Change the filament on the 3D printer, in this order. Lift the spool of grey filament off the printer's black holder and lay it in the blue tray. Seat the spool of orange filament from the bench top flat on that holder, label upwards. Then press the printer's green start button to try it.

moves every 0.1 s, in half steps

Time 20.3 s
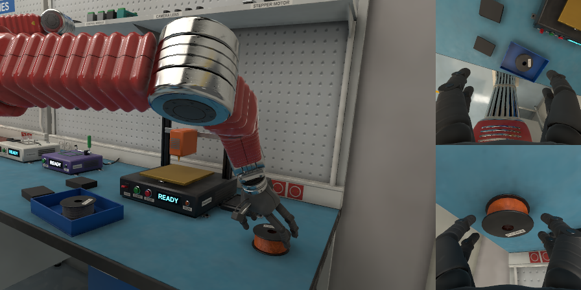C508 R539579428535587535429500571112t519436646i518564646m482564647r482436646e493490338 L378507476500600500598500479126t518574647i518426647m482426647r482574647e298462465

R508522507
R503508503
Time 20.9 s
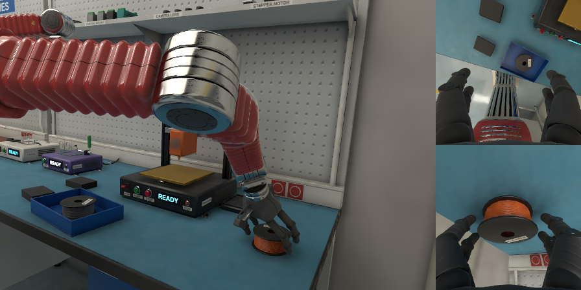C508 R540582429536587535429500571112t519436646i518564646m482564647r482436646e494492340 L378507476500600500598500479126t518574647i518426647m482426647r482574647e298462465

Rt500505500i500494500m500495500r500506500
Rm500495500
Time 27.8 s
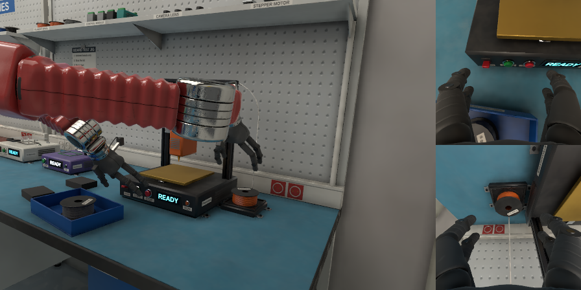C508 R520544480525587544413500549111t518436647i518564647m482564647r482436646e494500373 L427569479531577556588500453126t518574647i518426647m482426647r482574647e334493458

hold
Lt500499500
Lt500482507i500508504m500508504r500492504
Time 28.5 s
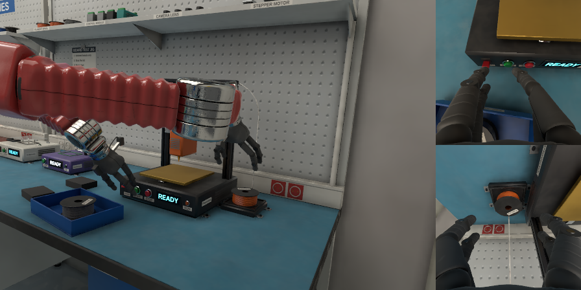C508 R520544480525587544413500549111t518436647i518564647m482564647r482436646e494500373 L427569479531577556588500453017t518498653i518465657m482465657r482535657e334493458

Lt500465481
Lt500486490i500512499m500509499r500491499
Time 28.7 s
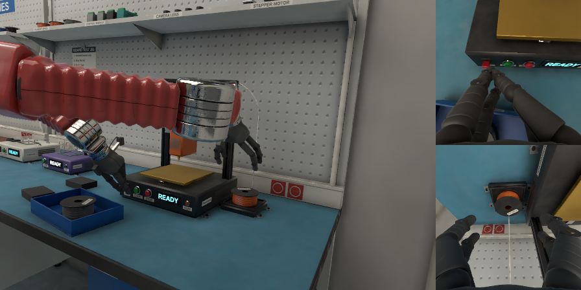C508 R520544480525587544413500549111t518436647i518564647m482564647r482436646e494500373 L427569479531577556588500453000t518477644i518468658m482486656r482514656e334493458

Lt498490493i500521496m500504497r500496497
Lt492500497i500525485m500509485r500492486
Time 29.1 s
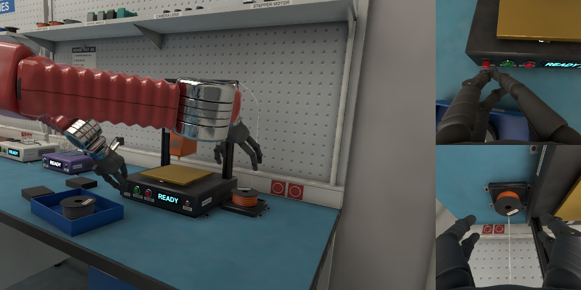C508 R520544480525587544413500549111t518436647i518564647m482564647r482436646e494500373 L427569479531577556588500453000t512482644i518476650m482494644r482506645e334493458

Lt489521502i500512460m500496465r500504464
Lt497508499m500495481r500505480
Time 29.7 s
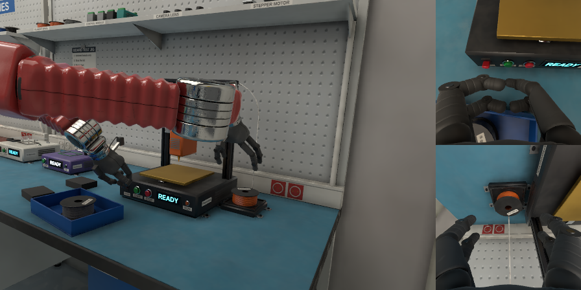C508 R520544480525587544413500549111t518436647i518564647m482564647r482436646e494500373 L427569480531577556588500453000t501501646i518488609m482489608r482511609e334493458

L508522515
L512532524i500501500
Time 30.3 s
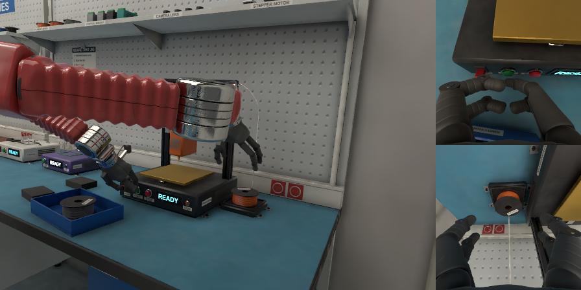C508 R520544480525587544413500549111t518436647i518564647m482564647r482436646e494500373 L431577487531577556588500453000t501500647i518488608m482489608r482511608e338499456

L508498515
L504496507
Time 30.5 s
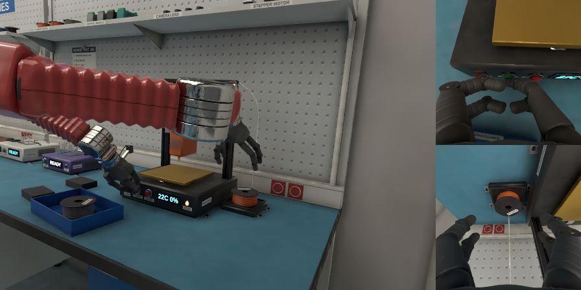C508 R520544480525587544413500549111t518436647i518564647m482564647r482436646e494500373 L432577489530577556588500453000t500500647i518488608m482489608r482511608e338500455

hold
L495494490
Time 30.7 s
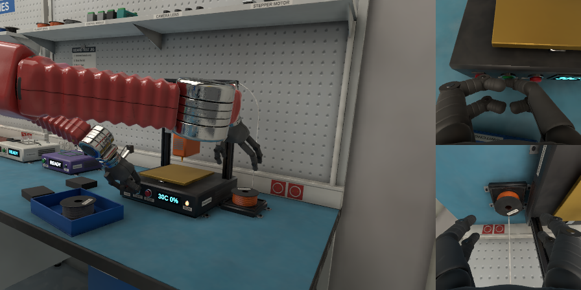C508 R520544480525587544413500549111t518436647i518564647m482564647r482436646e494500373 L432577489531577556588500453000t500500646i518489608m482489608r482511608e338500455

L488490478
L482472463
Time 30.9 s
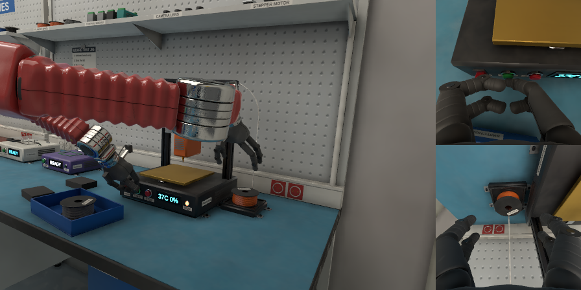C508 R520544480525587544413500549111t518436647i518564647m482564647r482436646e494500373 L431576487531577556588500453000t500500647i518489608m482489608r482511608e337499456

L477452456e486458513
L476434455e484442512
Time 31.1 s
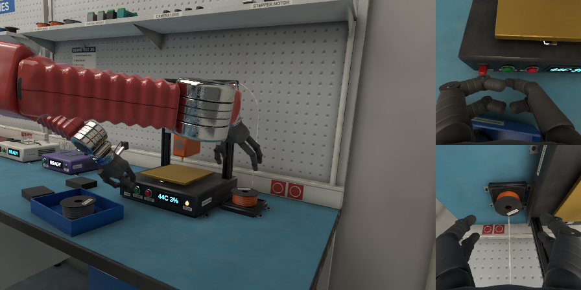C508 R520544480525587544413500549111t518436647i518564647m482564647r482436646e494500373 L429572483531577556588500453000t501500647i518489608m482489608r482511608e336495457

L478430460e483444510
L482434468e488458507
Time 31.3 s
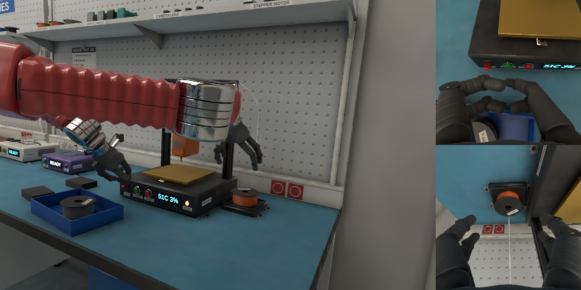C508 R520544480525587544413500549111t518436647i518564647m482564647r482436646e494500373 L427565479531576557588500453000t501500647i518489608m482489608r482511608e334489459

L487446473e491464504
L490462483e491474502
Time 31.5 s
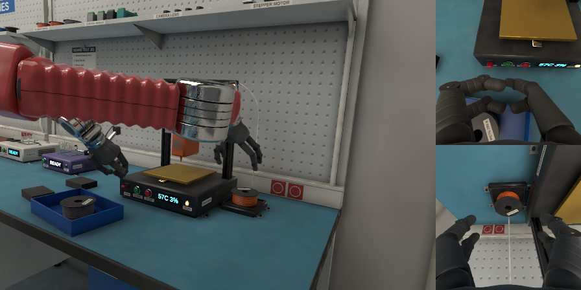C508 R520544480525587544413500549111t518436647i518564647m482564647r482436646e494501373 L425560476531577556588500453000t501500647i518489608m482489608r482511608e332485459

L493470488e496482501
hold
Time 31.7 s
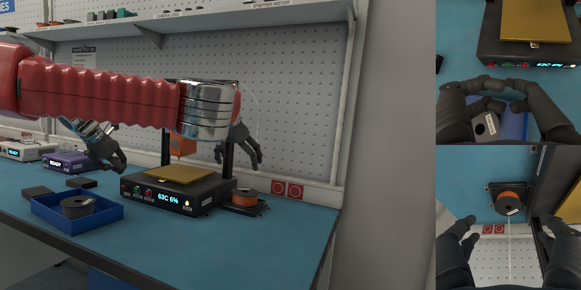C508 R520544480525587544413500549111t518436647i518564647m482564647r482436646e494500373 L425556475531577556588500453000t501500647i518489608m482489608r482511608e332483459

L499494498
hold
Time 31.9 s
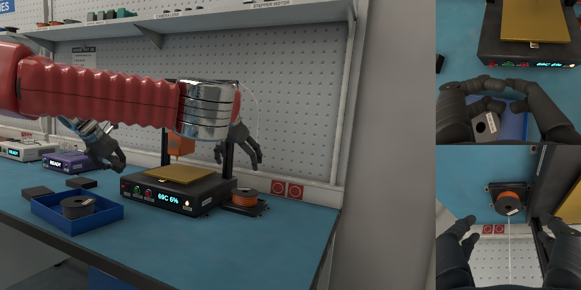C508 R520544480525587544413500549111t518436647i518564647m482564647r482436646e494500373 L425556474531577556588500453000t501500647i518489608m482489608r482511608e331483459

hold
hold
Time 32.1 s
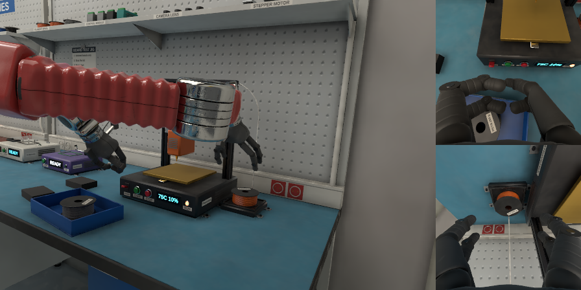C508 R520544480525587544413500549111t518436647i518564647m482564647r482436646e494500373 L425556474531577556588500453000t501500647i518489608m482489608r482511608e331483459

hold
L501496498
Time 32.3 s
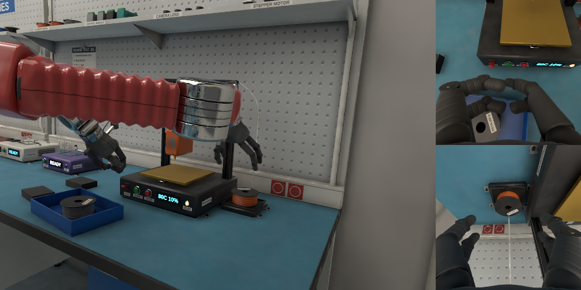C508 R520544480525587544413500549111t518436647i518564647m482564647r482436646e494500373 L425556474531577556588500453000t501500647i518489608m482489608r482511608e331483459

L499494496
hold
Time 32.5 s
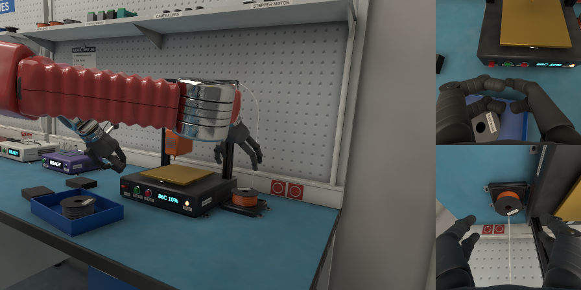C508 R520544480525587544413500549111t518436647i518564647m482564647r482436646e494500373 L425556474531577556588500453000t501500647i518489608m482489608r482511608e331483459

hold
L500498500
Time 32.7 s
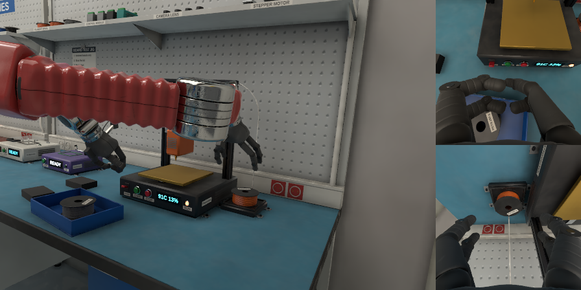C508 R520544480525587544413500549111t518436647i518564647m482564647r482436646e494500373 L425556474531577556588500453000t501500647i518489608m482489608r482511608e331482459

hold
Li500500501m500500501r500500501
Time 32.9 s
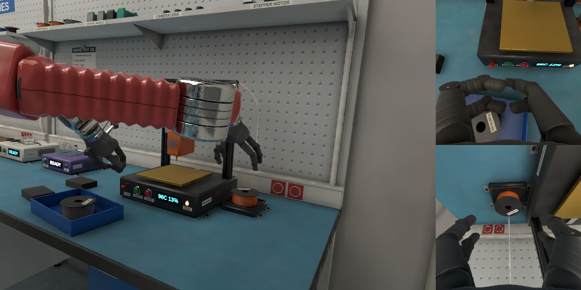C508 R520544480525587544413500549111t518436647i518564647m482564647r482436646e494500373 L425556474531577556588500453000t501500647i518489608m482489608r482511608e331482459

Lt502511504i500497511m500497511r500503511
Lt506532507i500480531m500480531r500520531
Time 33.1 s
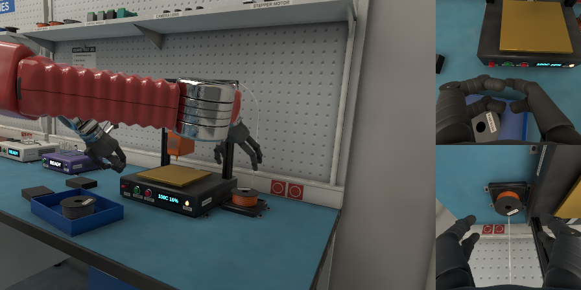C508 R520544480525587544413500549111t518436647i518564647m482564647r482436646e494500373 L425556474531577556588500453000t501502647i518488611m482488610r482512610e331483459

Lt511555505i500454538m500454538r500546538
Lt514556499i500444527m500444527r500556527
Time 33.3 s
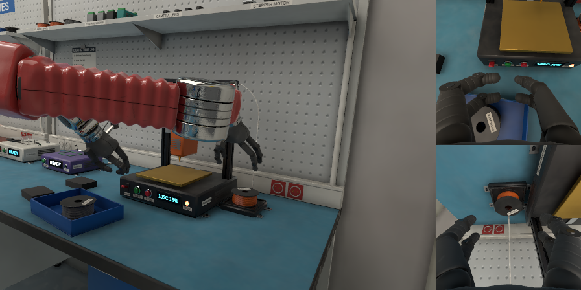C508 R520544480525587544413500549111t518436647i518564647m482564647r482436646e494500373 L425556474531577556588500453041t506529654i518472637m482472637r482528637e331483459

Lt510541495i500459511m500458511r500542511
Lt506525493i500480500
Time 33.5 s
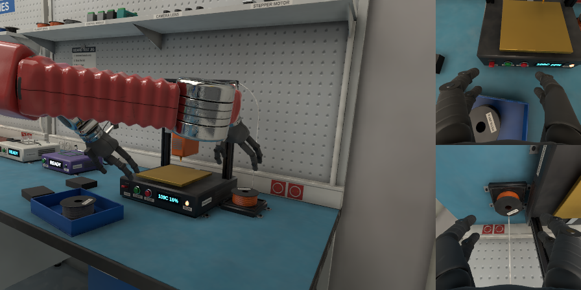C508 R520544480525587544413500549111t518436647i518564647m482564647r482436646e494500373 L425556474531577556588500453111t514562651i518435648m482435648r482564648e331483459

Lt504512495i500491498m500491498r500510498
Lm500495499r500505499
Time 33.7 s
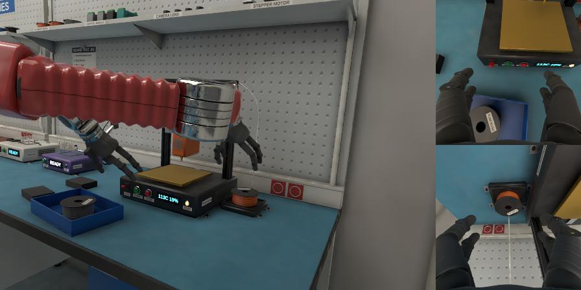C508 R520544480525587544413500549111t518436647i518564647m482564647r482436646e494500373 L425556474531577556588500453126t517572648i518430648m482430648r482570648e331483459

Lt502502499
hold
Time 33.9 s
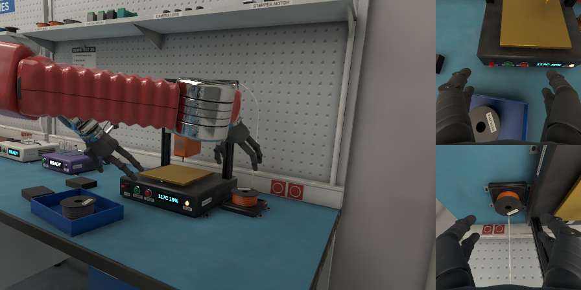C508 R520544480525587544413500549111t518436647i518564647m482564647r482436646e494500373 L425556474531577556588500453126t518574646i518427647m482426647r482574647e331483459

hold
hold
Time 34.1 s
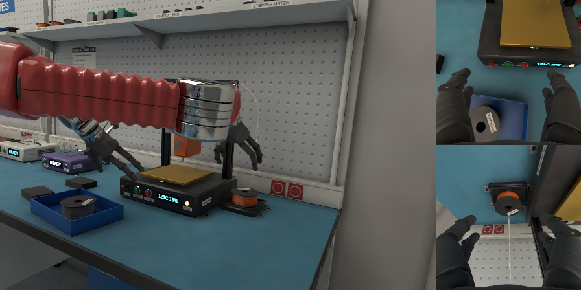C508 R520544480525587544413500549111t518436647i518564647m482564647r482436646e494500373 L425556474531577556588500453126t518574646i518426647m482426647r482574647e331483459

hold
hold
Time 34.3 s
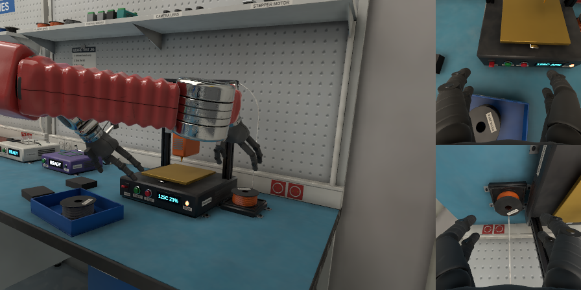C508 R520544480525587544413500549111t518436647i518564647m482564647r482436646e494500373 L425556474531577556588500453126t518574646i518426647m482426647r482574647e331483459

hold
hold
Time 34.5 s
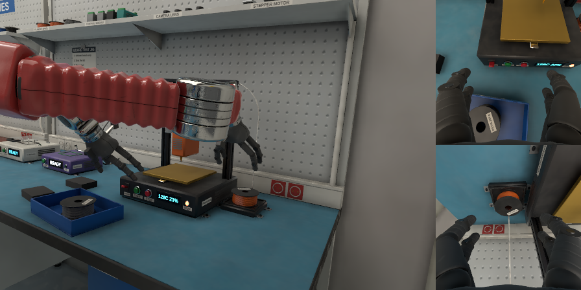C508 R520544480525587544413500549111t518436647i518564647m482564647r482436646e494500373 L425556474531577556588500453126t518574646i518426647m482426647r482574647e331483459

hold
hold
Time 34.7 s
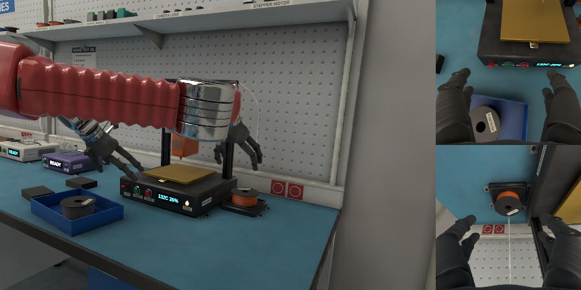C508 R520544480525587544413500549111t518436647i518564647m482564647r482436646e494500373 L425556474531577556588500453126t518574646i518426647m482426647r482574647e331483459

hold
hold
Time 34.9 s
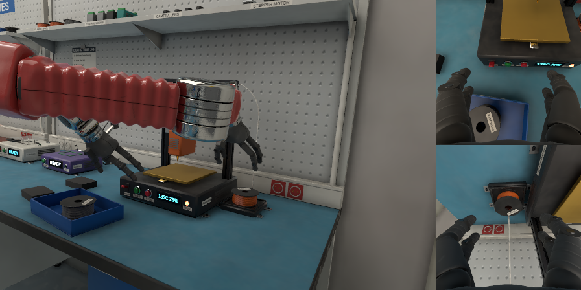C508 R520544480525587544413500549111t518436647i518564647m482564647r482436646e494500373 L425556474531577556588500453126t518574646i518426647m482426647r482574647e331483459

hold
hold
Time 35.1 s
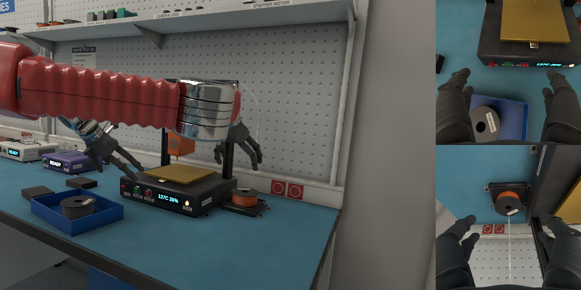C508 R520544480525587544413500549111t518436647i518564647m482564647r482436646e494500373 L425556474531577556588500453126t518574646i518426647m482426647r482574647e331483459

done
